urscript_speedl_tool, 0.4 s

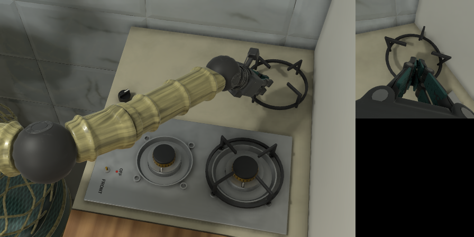R 235 1086 844, 56 72 41, 59 0 -80, 5. Camera 1156, 0 83 56, 100 0 0

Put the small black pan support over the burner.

speedl(in_tool([0.004, 0.003, -0.204, 0.00, 0.00, 0.00]), a=5)
rq_move(255)
